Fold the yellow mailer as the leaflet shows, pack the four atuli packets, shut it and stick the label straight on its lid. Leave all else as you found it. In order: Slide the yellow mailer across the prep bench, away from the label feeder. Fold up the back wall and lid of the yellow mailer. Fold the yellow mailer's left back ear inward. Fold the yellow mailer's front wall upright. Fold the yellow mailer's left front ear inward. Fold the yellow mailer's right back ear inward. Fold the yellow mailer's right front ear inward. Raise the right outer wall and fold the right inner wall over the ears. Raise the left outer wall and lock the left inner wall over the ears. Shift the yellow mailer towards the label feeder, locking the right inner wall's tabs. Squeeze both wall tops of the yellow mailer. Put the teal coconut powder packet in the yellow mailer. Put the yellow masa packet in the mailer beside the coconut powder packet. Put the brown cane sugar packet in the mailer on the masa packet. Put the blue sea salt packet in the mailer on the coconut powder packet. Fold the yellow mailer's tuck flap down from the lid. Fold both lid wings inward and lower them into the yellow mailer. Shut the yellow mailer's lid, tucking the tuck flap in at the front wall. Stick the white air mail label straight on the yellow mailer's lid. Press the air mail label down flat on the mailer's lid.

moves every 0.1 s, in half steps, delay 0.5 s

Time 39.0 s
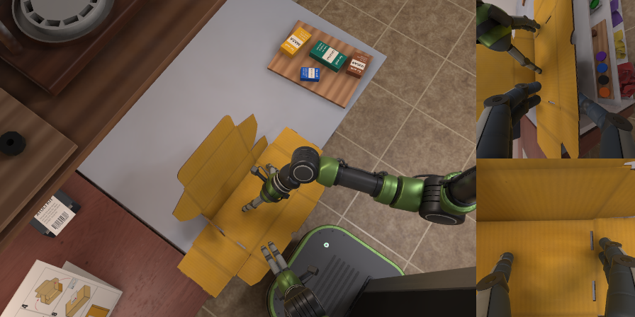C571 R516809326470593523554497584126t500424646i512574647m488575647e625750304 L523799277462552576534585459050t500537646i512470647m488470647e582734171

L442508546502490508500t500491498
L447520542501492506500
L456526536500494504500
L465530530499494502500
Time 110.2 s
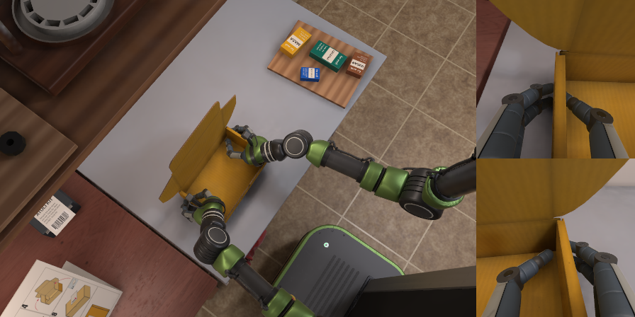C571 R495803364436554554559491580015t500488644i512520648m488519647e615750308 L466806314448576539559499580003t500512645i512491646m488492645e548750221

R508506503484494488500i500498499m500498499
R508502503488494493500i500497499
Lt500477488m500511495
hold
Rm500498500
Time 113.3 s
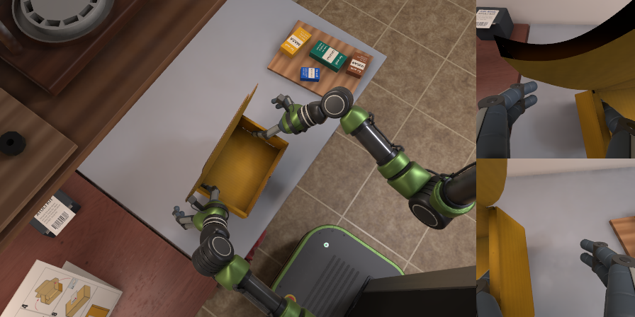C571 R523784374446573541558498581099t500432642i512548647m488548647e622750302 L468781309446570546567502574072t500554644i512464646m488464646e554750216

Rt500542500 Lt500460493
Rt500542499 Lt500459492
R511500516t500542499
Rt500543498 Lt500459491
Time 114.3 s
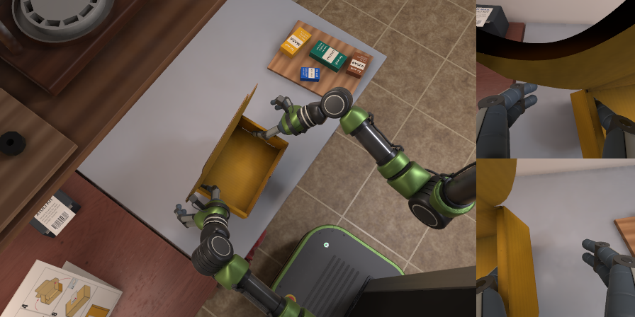C571 R522784373444573539557500582093t500439644i512548647m488549647e621750302 L469781310448571548568501573067t500548645i512464646m488464646e553750217

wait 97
R504512512499504497500t500516502 L469510485497502498500
R498526506495508492500t500511502i500497500m500497500 L454524487492506495500
R491536499492510490500t500514502i500494500m500494500 L441534489489508491500
R489540495490510489500t500520503i500493500m500493500 L435538490488508490500
R488540493489508491500i500494500 L434538492488508490500t500461492
R488540493486508491500m500497500 L436538493488508493500
R490538494486506491500 L437538491488508493500
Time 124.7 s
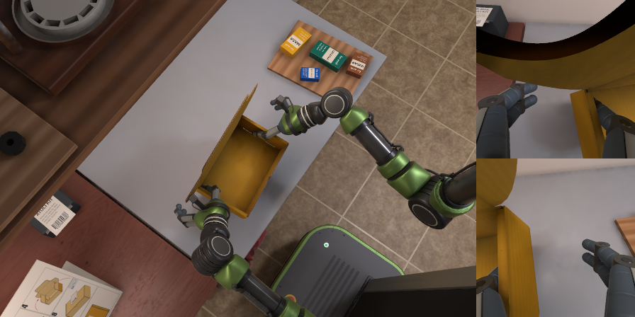C571 R521785373445574539558500582096t500436643i512548647m488549647e621750303 L468782310449571548569501573066t500547645i512464646m488464646e551750218

R490538494488506493500 L440536490488506493500
R495536497490504494500 L448534488490504494500
R500534500 L458532488492502495500
R504530505494500498500 L467528484495502497500
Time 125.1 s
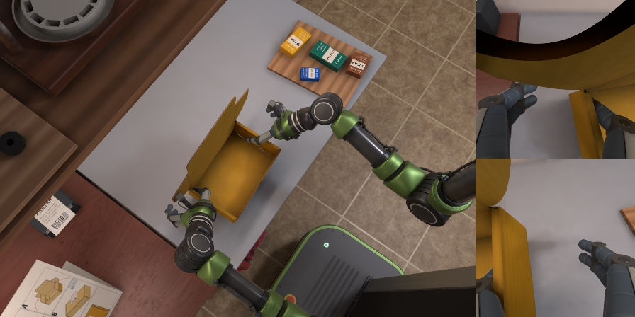C571 R517792370454580539564499577093t500432642i512541647m488542647e619750305 L460789311457578546573500568064t500545645i512464646m488464646e542749224

R506528506493500500500 L473526483
R507524507 L477522483497500501500
R507520507 L478516486
R503512499 L486510496
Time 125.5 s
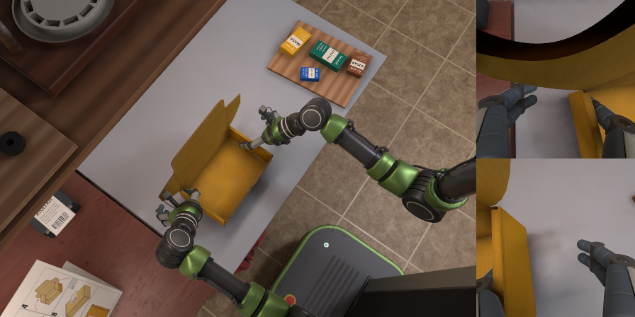C571 R515798368460584538567499574093t500432642i512541647m488542647e617750307 L454795311463582544576500565063t500545645i512464646m488464646e534747229

R499506490 L494504506
R495502482 L503500514
R491502477 L508498517
R489502476 L516496515497494501500t500474492
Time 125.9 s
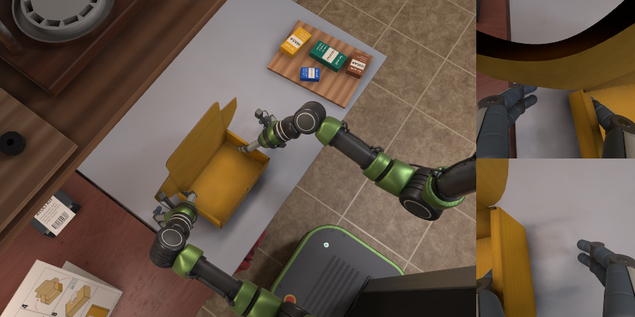C571 R513802367462585536569500573093t500431642i512541647m488542647e616750308 L453799311465583544577499563063t500545645i512464646m488464646e532747230

R487502475 L525496513497488501500t500481494
R487500475 L538496507500480500500t500488496
R486500477 L544496502502476501500t500496499
R489498484500500500500t500512500i500494500m500494500 L536496499502480501500t500503501
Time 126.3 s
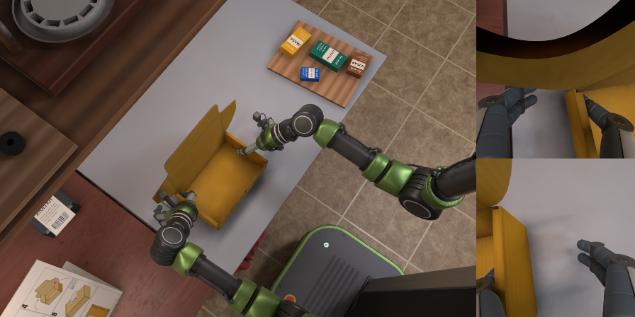C571 R512803365461585536568500573089t500435643i512541647m488542647e616750308 L453801313465583543577500564049t500530644i512464646m488464646e532746231

R495498490t500504500i500504500m500502500 L522496499t500511504
Ri500504500m500503500 Lt500520505
Rt500498500 Lt500519504
Lt500514502
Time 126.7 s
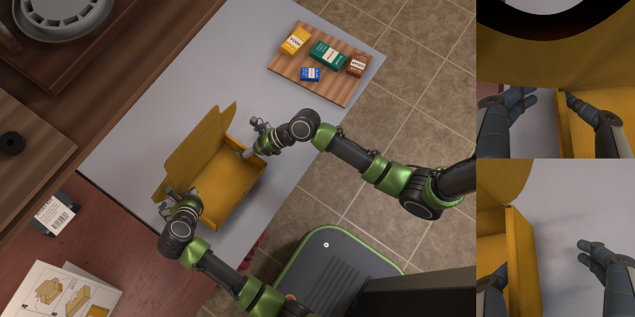C571 R509803361461585535568501574075t500449646i512541647m488542647e616750307 L457800315462583540572500569032t500513640i512464646m488464646e537748229

hold
R500492493499498494500t500509500i500491500m500491500 L513494491495496497500t500501500i500503500m500503500
R497478482497494486500t500503500i500498500m500498500 L529484480486490491500
R495464471497492479500t500512498i500491499m500491499 L544474468480484487500
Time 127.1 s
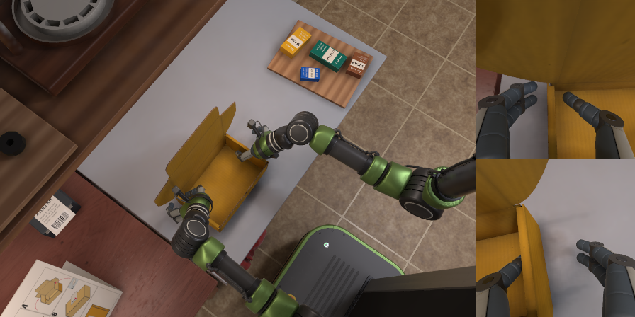C571 R508803360461585535568501573070t500456646i512542647m488542647e616750308 L461800315459583537567500574045t500526644i512464646m488464646e540748227

R494456465494490475500t500504500i500495500m500495500 L551468464475482487500
R491452461494490472500t500505500 L553466460473482483500
R494452461490492470500t500504500i500497500m500497500 L556466464472482480500
R496452457485494467500t500514497i500490498m500490498 L552462474469486474500
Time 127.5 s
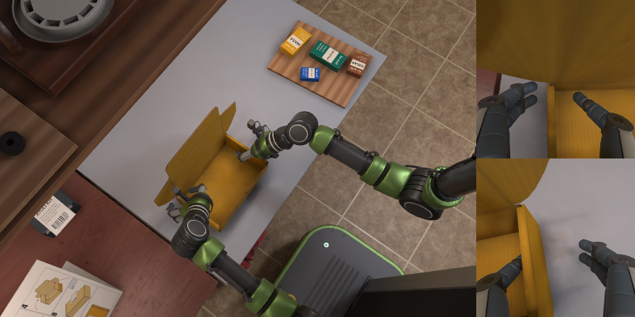C571 R508803359462586534567500574065t500458646i512540647m488541647e615750308 L462800314459584536567501575053t500536645i512465647m488465646e541749227

R500454455478496460500t500503500i500497500m500497500 L551460487466490467500
R500458455475496458500t500498501i500500501m500500501 L546462498467494462500
R498470458474498460500i500504501m500504501 L542472508470498462500
R496484462476500466500 L536486514475500468500
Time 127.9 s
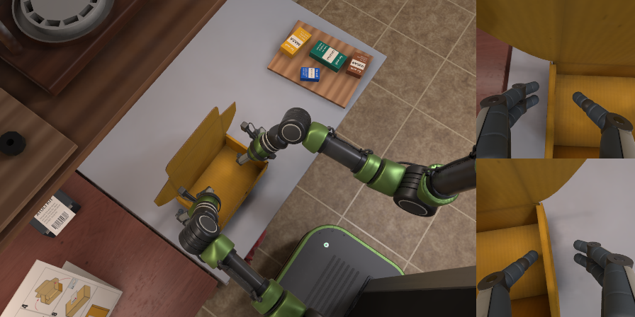C571 R507796353472591530563494578053t500464645i512535647m488535647e609750311 L470795308464591520560506580051t500535645i512467647m488467647e544749225

R496498469483500475500t500498500m500501500 L528498515483500475500
R498510477488500485500 L521510511489500484500
R499522487 L513520506
R499528494 L506528502
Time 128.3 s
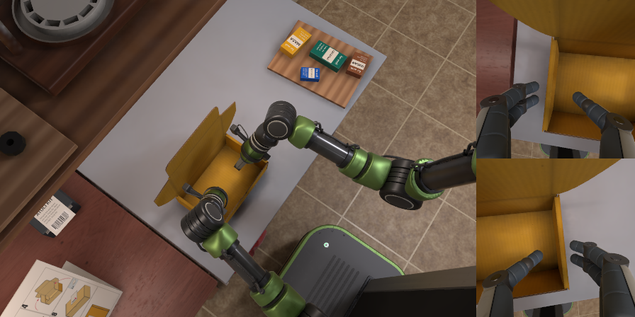C571 R507789346492598519559490580045t500469645i512531647m488531647e598748315 L478789306480598501556510582051t500535645i512467647m488467647e539748231

R499530497 L502530501
R501532498 L500532500
R502532501i500499501
R502530501
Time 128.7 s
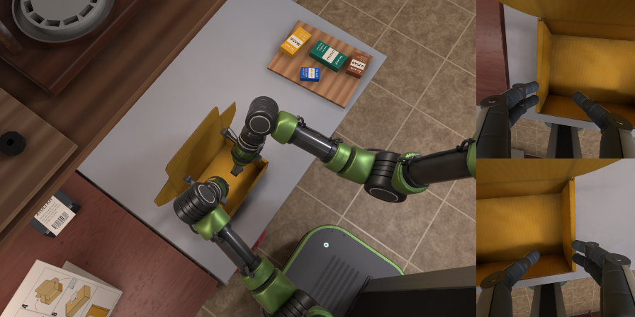C571 R507789341506599509557489581050t500466646i512533647m488533647e592746317 L483790308494599491558511581051t500535645i512467647m488467647e535746236

Li500501502m500501502
Ri500498502 L499526497
Rm500498502
Li500502503m500501503
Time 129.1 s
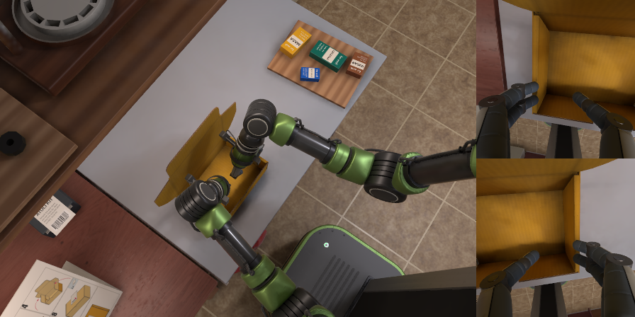C571 R506791341506599510558488581051t500466646i512534646m488534645e591745317 L483791308493599490558512581051t500535645i512466645m488467645e534745237

R503530502 L499530497
Rm500498502
R505508503i500498502 L499508494
R507482504m500498503 L497482493t500502500i500499502m500498502
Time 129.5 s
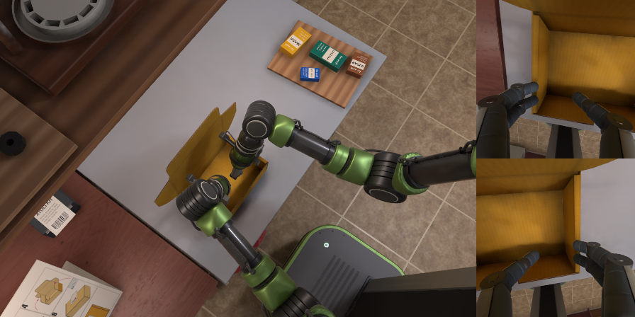C571 R506791341507599511558487581051t500466646i512534646m488534646e591745317 L483791308492599489557513581051t500535645i512466645m488466645e535746237

R515460514i500498502 L495456490506502494500i500498502m500497502
R525444528497500505500 L489434488508504498500i500497501m500496501
R548446554500500507500i500500499m500500499 L471432482516514501500i500498499m500498499
R570464580502500511500t500498500i500503499m500503498 L450448478526526504500i500499498
R586484607504500512500t500490500i500512499m500511498 L431466475533534507500m500500498
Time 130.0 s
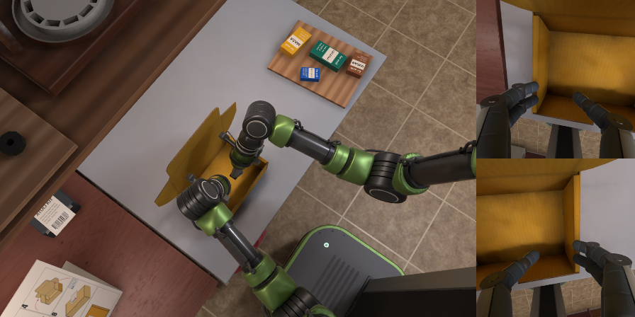C571 R506791341507599511557487581050t500466646i512533647m488533646e591746317 L483791308492599489557513581051t500535645i512467647m488467647e535746237

R593498623506500513500t500489500i500512499m500512499 L419474475537538509500
R596502629506498513500 L415478474539536513500
R599504631506498513500 L416476473543536518500
R600504630508500514500i500502500 L418474472544532523500
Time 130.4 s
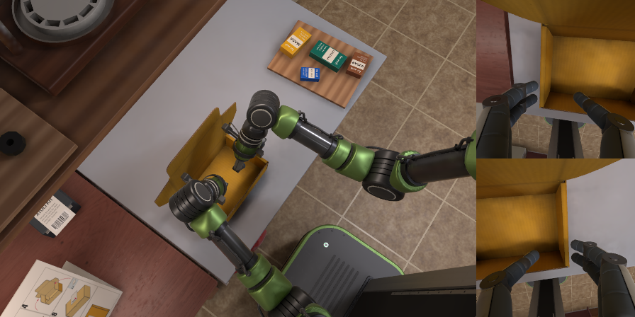C571 R511784347504599509558490581049t500466646i512532648m488532648e595747318 L480782306493600495561508579055t500537645i512465648m488464648e533746236

R602504631508500514500 L419474470547530527500
R602504631506500513500 L421474471547524530500
R601504632506500513500 L419476470546520532500
R601504632506500513500 L420476473547514534500
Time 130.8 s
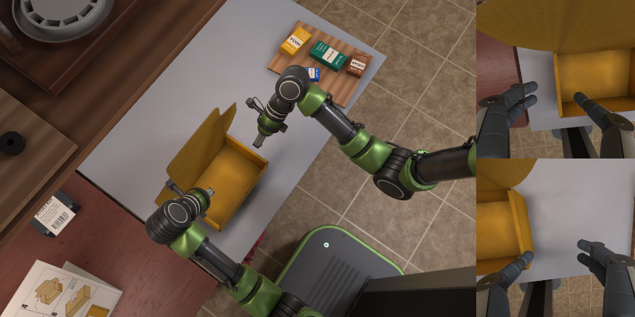C571 R526783367497599511558493581070t500456646i512543647m488543647e602748320 L467778303489598518576497565055t500537645i512464647m488464646e528745233

R600504630508500514500 L423476475542510534500
R600504630508500514500 L444482481532506528500
R600502630508500514500 L465488487519502519500
R601502632506500513500
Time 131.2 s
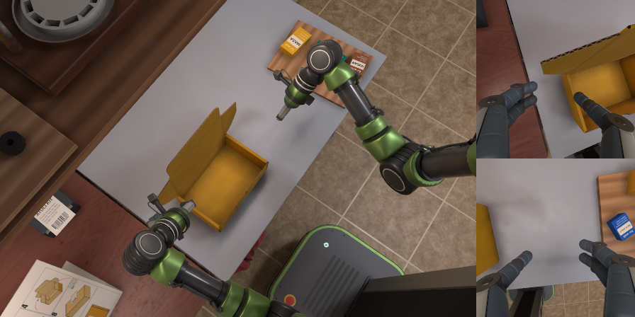C571 R542783388488598514558495581072t500455646i512544647m488544647e606747326 L453773299481587545586493550055t500537645i512464647m488464646e525745229

R602502631506500513500 L495498497
R598502626507500511500
R588502612507500511500
R565500581
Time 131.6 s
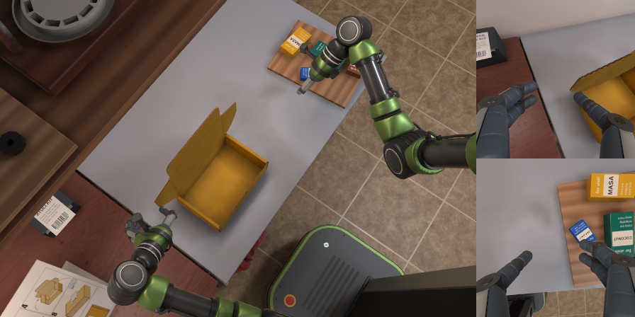C571 R558784410480596517558498581072t500455646i512544647m488544647e609745336 L441770296470571564590498544055t500537645i512464647m488464646e523745226

R540500549
R518498521502500501500
hold
hold
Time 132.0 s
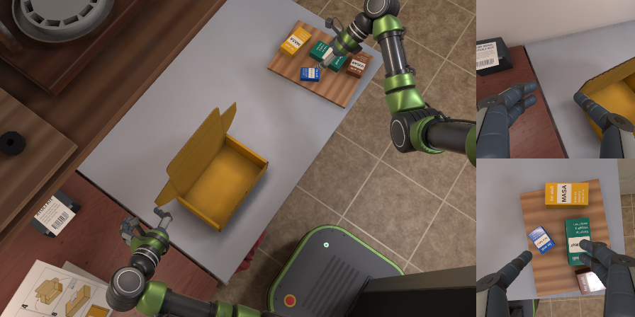C571 R574785432472594520558500581072t500455646i512544647m488544647e613738351 L440769296468569566590500544055t500537645i512464647m488464646e523745226

hold
hold
hold
hold
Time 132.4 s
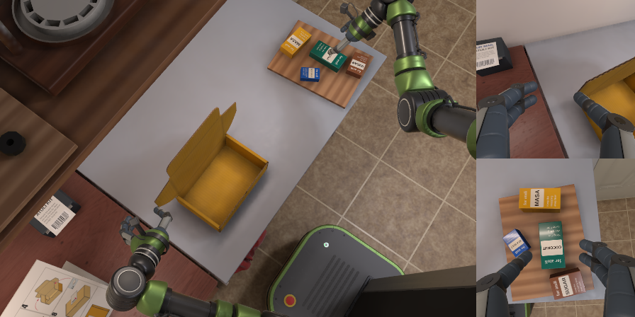C571 R580785440469593521558500582072t500455646i512544647m488544647e614735356 L440769296468569565590500544055t500537645i512464647m488464646e523745226

R500496496
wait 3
R500530486506500509500t500499500i500501500m500502500
R500562474512500515500t500504500i500496500m500496500
R501588472511500516500t500505500i500495500m500495500
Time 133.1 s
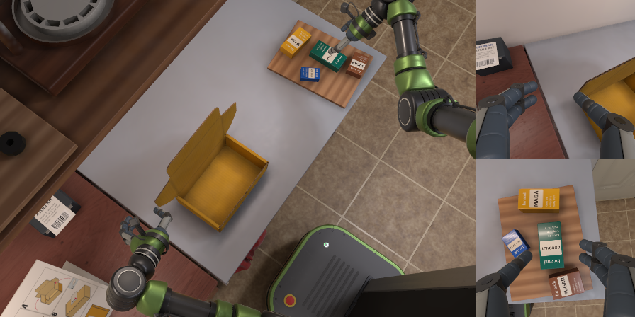C571 R580785440470593522558500581072t500455646i512544647m488544647e614736356 L440769296468569565590500544055t500537645i512464647m488464646e523745226

R501590479509500513500 L502498497
R499580490t500502500i500499500m500499500
R500564496t500507500i500495500m500495500
R501538498t500502500i500498500m500498500
Rt500507499i500494499m500494499
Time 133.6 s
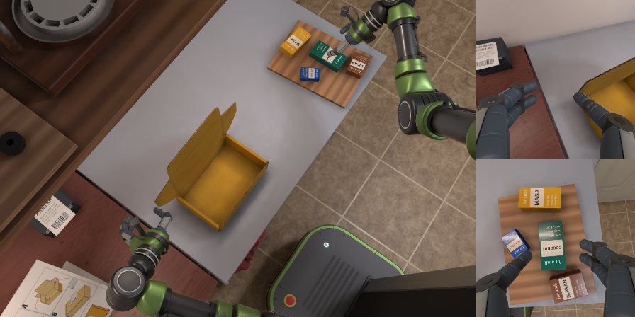C571 R580791438465591525558500581070t500456646i512543647m488543647e616738351 L440769296468569565590500544055t500537645i512464647m488464646e523745226

R502504497t500498500i500501500m500501500
Rt500504500i500496500m500496500
Rt500499500i500495500m500495500
Ri500495500
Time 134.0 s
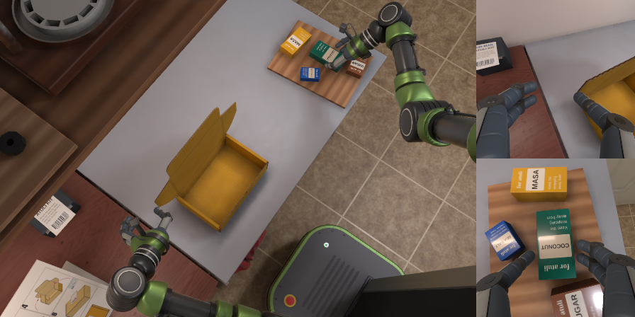C571 R580804437462588527558500582060t500462646i512539647m488539647e616739351 L440769296468569565590500544055t500537645i512464647m488464646e523745226

Ri500501500m500495500
Ri500501500m500495500
hold
R499500497500500500500m500499500
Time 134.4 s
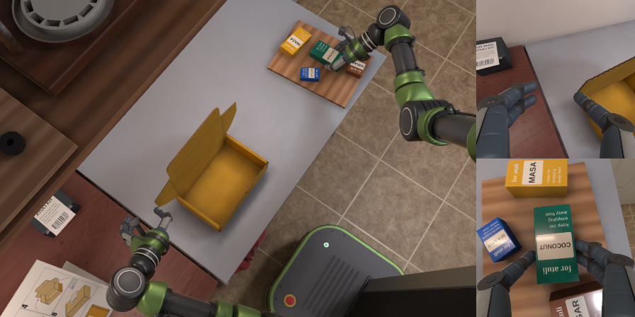C571 R580805437462588527558500582055t500464645i512536647m488537646e616739351 L440769295468569565590500544055t500537645i512464647m488464646e523745226

Rt500506499i500495499m500496499
Rt500512498i500491499m500491499
Rt500516497i500487498m500487498
Rm500487498
Rt500514498i500486498m500485498
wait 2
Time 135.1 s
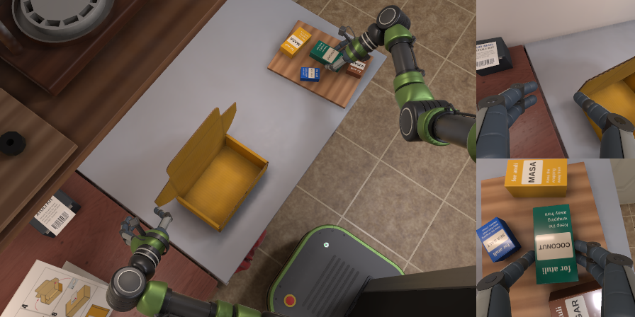C571 R580805437462588528558500582054t500464645i512535646m488535646e616739351 L440769296468569565590500544055t500537645i512464647m488464646e523745226

R499458497t500514497
R498416496
R495384492
R487382480
R472402458
R452424434
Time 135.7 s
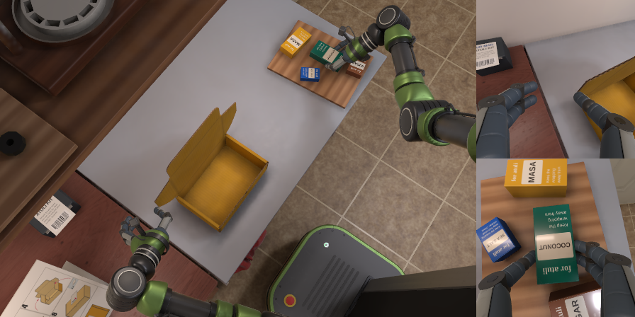C571 R580802436462588527558500581051t500465645i512534647m488534646e616739351 L440769296468569565590500544055t500537645i512464647m488464646e523745226

R430452408
R414474386
R403488372
R400494366
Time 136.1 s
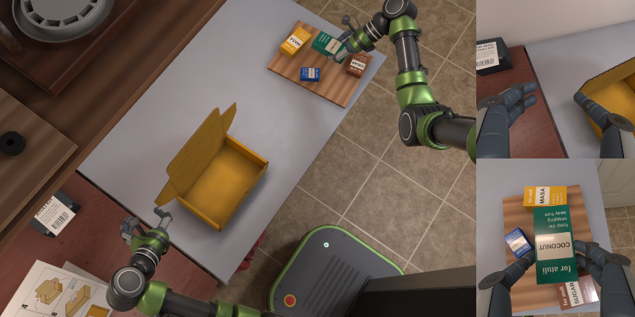C571 R578786434462588527558500581051t500465645i512533647m488534647e616741347 L440769296468569565590500544055t500537645i512464647m488464646e523745226

R399498365
R397498364
R397498364
R397498364
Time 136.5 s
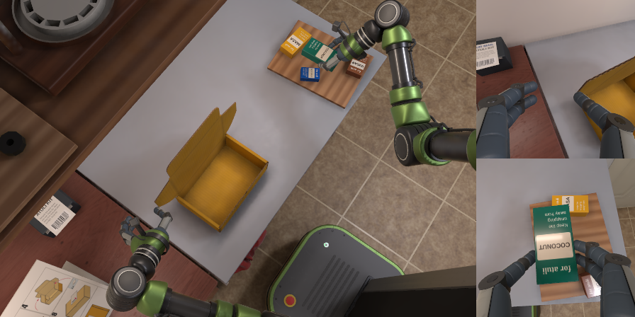C571 R565780418462589527558499581051t500465645i512533647m488534647e613746333 L440769296468569565590500544055t500537645i512464647m488464646e523745226

R399498365
R399498365
R399498365
R397498364
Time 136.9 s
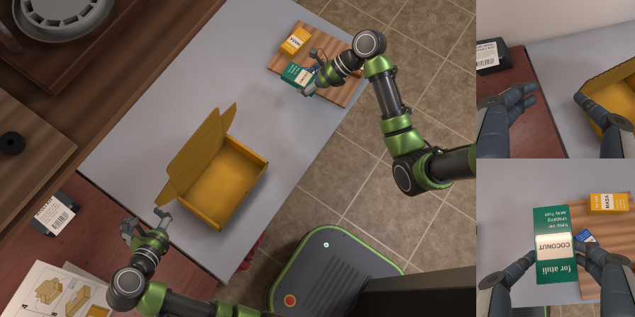C571 R546780393463589528558499581051t500465645i512533647m488534647e613749318 L440769295468569565590500544055t500537645i512464647m488464646e523745226

R397500364
R397498364
R397500364
R396498365
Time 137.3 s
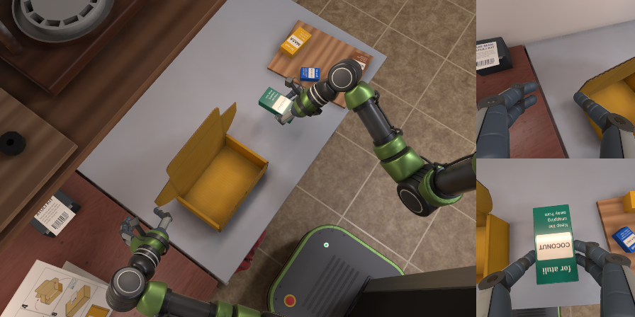C571 R531780374463589528558499581051t500465645i512533647m488534647e616750308 L440769295468569565590500544055t500537645i512464647m488464646e523745226

R396498365
R396498365
R397500364
R402498371
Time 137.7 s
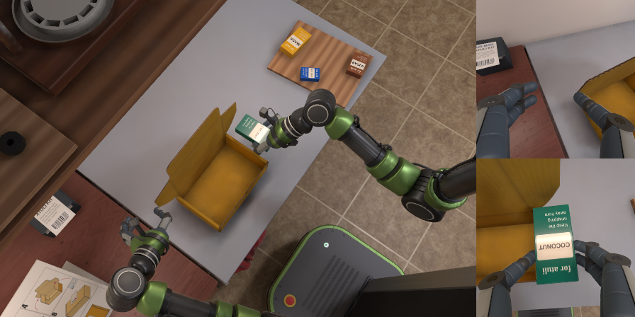C571 R514780352463588528558499581051t500465645i512533647m488534647e617750307 L440769295468569565590500544055t500537645i512464647m488464646e523745226

R428496407
R461496449
hold
hold
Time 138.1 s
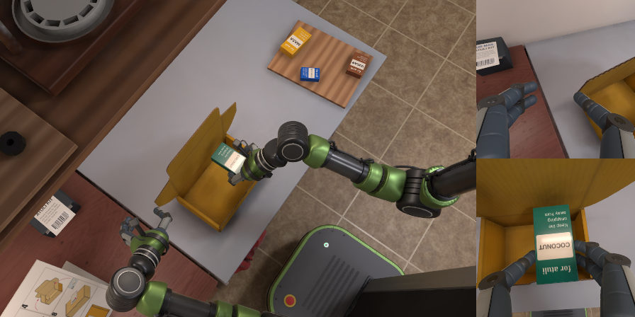C571 R497781330463588528558499581051t500465645i512533647m488534647e610750308 L440769295468569565590500544055t500537645i512464647m488464646e523745226

hold
hold
hold
hold
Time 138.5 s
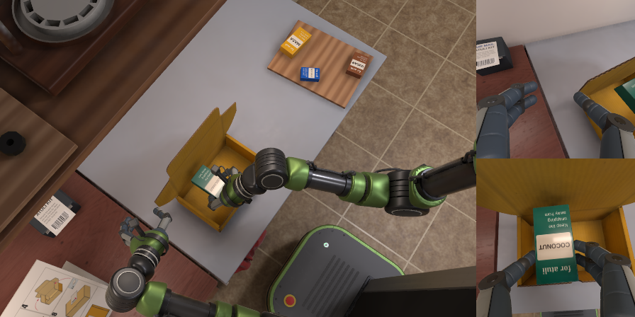C571 R487780318462588528558499581051t500465645i512533647m488534647e603749307 L440769295468569566590499544055t500537645i512464647m488464646e523745226

R503500502
hold
hold
hold
hold
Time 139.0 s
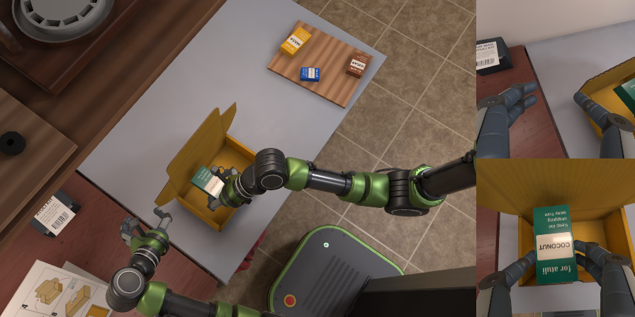C571 R487780318462588527558500581051t500465645i512533647m488534647e603749307 L440769295468569566590499544055t500537645i512464647m488464646e523745226

R503530499
R503562499
R503588499
R503596499
R502594501
R503588499t500512498i500490498m500490498
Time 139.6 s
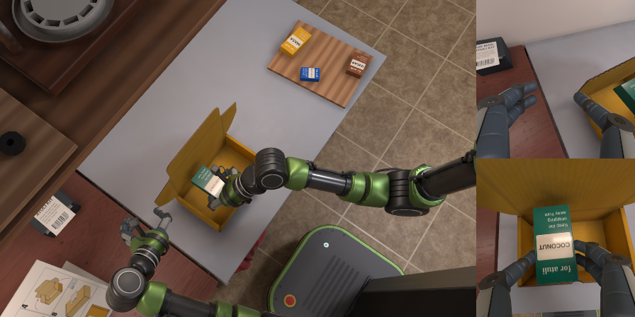C571 R487781318462588527558500581051t500465645i512533647m488534647e603749308 L440769295468569566590499544055t500537645i512464647m488464646e523745226

R503572499t500504500i500497500m500497500
R504554500t500499500i500501500m500501500
R503530499t500498500i500502500m500502500
Rt500497500i500503500m500503500
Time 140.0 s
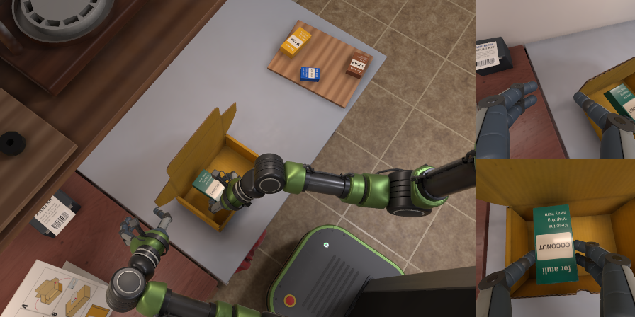C571 R487794318462588527558500581051t500465645i512533647m488534647e605749307 L440769295468569566590499544055t500537645i512464647m488464646e523745226

R502502501t500496500i500504500m500504500
Rt500495500i500505500m500506500
Rt500497500m500507500
Rt500498500m500507500
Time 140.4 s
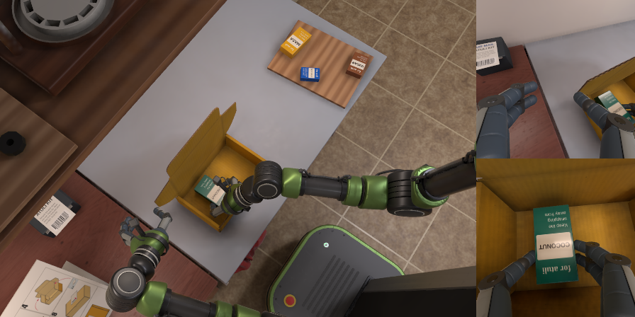C571 R487806318462588527558500582054t500463645i512535647m488535647e605749307 L440769295468569566590499544055t500537645i512464647m488464646e523745226

Rm500506500
Rm500505500
hold
R503496499
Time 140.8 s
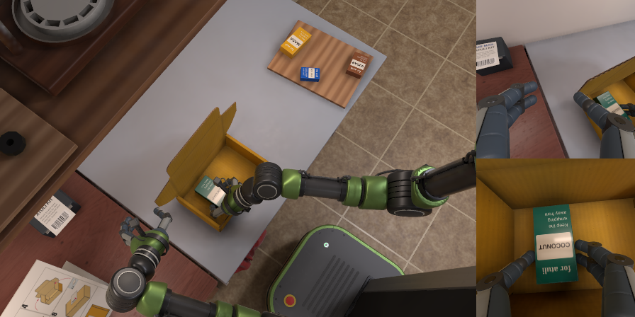C571 R487807318462588528558500582063t500459645i512539647m488538646e605749307 L440769295468569566590499544055t500537645i512464647m488464646e523745226

R503462499m500503501
R502422501m500502501
R502388504m500498500
R506380509500504500500
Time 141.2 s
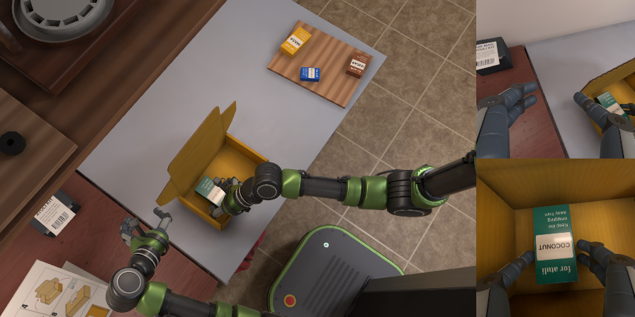C571 R487807318462588528558500582066t500458645i512540647m488542646e605749307 L440769295468569566590499544055t500537645i512464647m488464646e523745226

R525402535498514499500m500497500
R545432567494526498500t500497500i500503500m500501500
R568464602491540499500
R583484623491548499500
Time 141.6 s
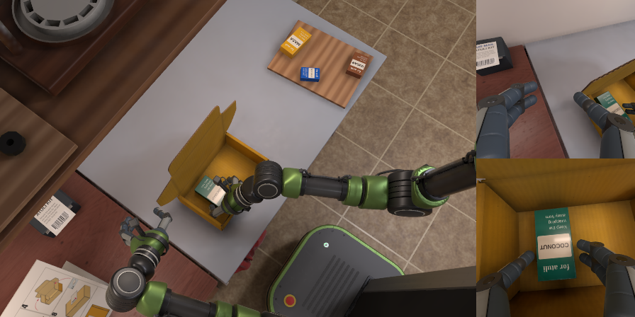C571 R487800319462588527558500582067t500458645i512540647m488545647e605749307 L440769295468569566590499544055t500537645i512464647m488464646e523745226

R590494635491552499500
R592498639491554499500
R589498639491556499500
R585500642491556499500
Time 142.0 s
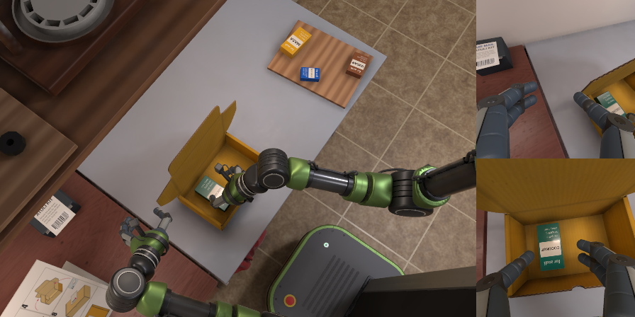C571 R492785325465589529565501576068t500457645i512541647m488542647e608750308 L440769295468569566590499544055t500537645i512464647m488464646e523745226

R582500644492556497500
R578502646492554497500
R573500650492554497500
R569500653492554497500
